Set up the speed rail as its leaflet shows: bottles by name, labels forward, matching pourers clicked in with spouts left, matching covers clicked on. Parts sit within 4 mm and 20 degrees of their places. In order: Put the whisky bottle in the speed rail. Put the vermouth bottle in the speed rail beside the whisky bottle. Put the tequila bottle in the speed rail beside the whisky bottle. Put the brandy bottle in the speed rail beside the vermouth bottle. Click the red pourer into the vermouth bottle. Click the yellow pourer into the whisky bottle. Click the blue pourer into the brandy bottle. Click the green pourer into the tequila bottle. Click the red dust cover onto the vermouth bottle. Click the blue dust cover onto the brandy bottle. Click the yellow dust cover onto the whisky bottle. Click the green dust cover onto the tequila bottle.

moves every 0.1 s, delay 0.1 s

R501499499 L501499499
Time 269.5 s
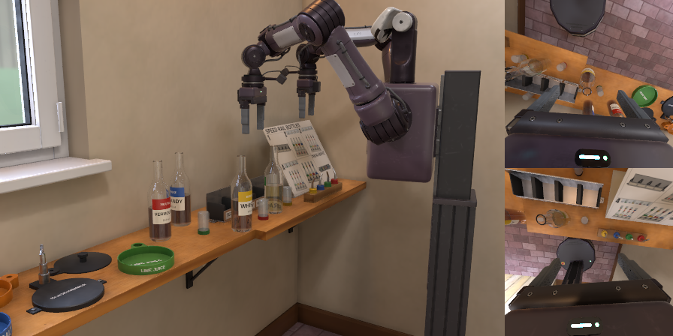C511 R548544698500600500536500593110e624472715 L500548624500600500464500407110e542474558

R501498499 L501498499
R501493499e498493500 L501493499e499494502
R501486499e498486500 L501487499e498487502
R501481499e497481500 L501481499e499482502
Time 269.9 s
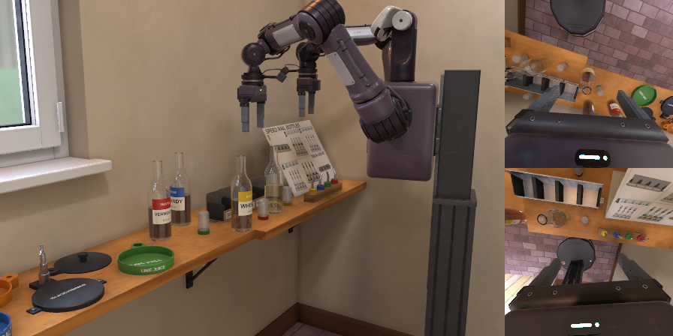C511 R548540698500600500536500593110e624469715 L500545624500600500464500407110e542471558

R501477499e498479498 L501476499e500480503
R501475500e498478497 L501474499e501479503
R501477500e498479498 L501478499e500480503
R501479499e498480499 L501480500e499481502
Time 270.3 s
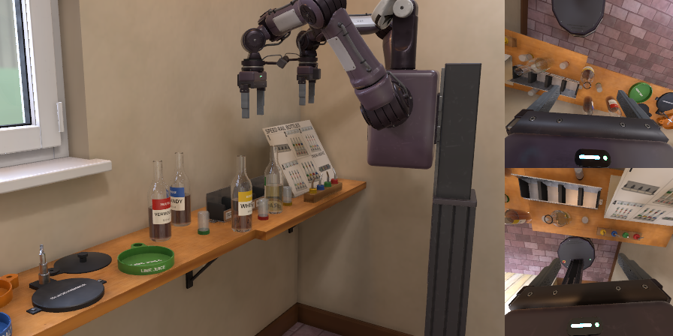C511 R548530698500600500536500593110e624460714 L500534623500600500464500407110e542461559

R501480499e497480500 L501480500e499481502
R501479499e497480500 L501480499e499480502
R501479499e498480500 L501480499e499480502
R501480499e498480500 L502479499e499480502
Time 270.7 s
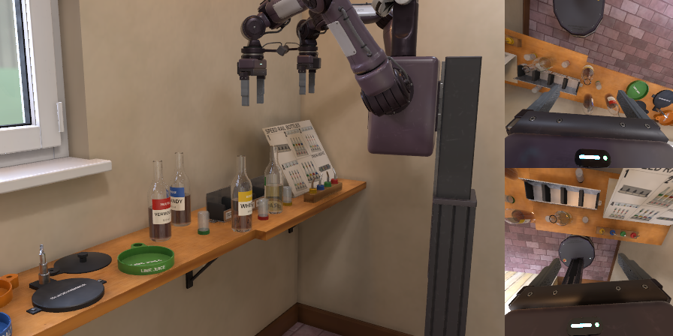C511 R548521698500600500536500593110e624451714 L500525624500600500464500407110e542452559

R501480499e498480500 L502480499e499481502
R501481499e497480500 L501481499e498481502
R501480499e497480500 L501480499e498481502
R501479499e498480500 L501479499e499480502
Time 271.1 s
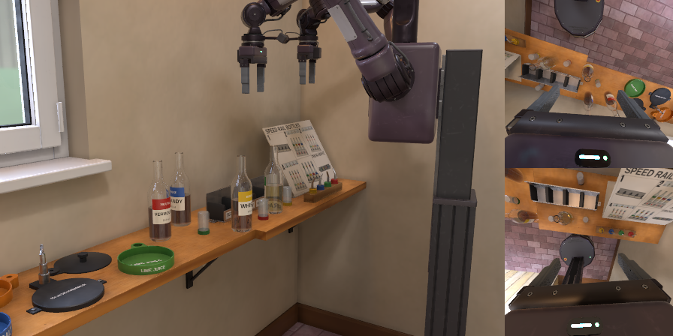C511 R548512698500600500536500593110e624442715 L500517624500600500464500407110e542444559

R501479499e498480500 L501480499e499480502
R502482499e497481501 L501483499e497481502
R502488499e497484503 L501488499e496485501
hold
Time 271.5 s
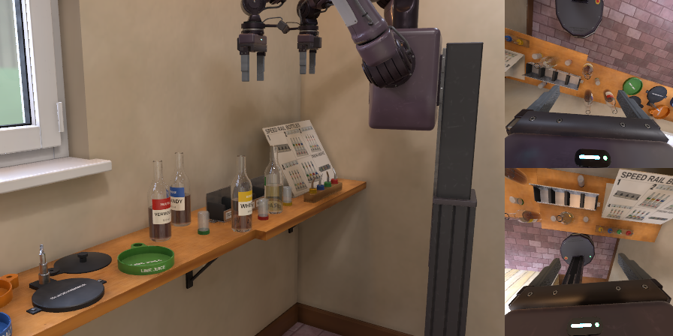C511 R548505698500600500536500593110e624434715 L500509624500600500464500407110e542435558

hold
hold
L501498499
hold
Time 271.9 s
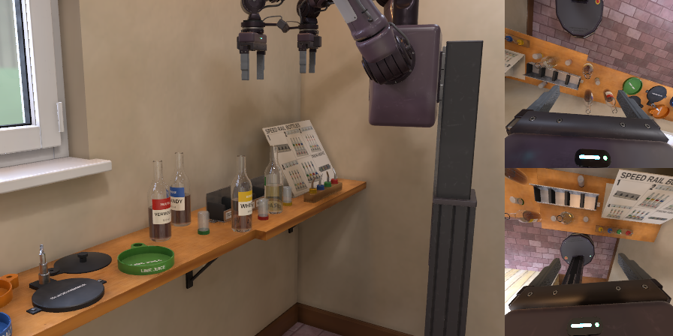C511 R548505698500600500536500593110e624434716 L500509624500600500464500407110e542435558

hold
R501499500
R501498503500500501500
R502497507500501502500
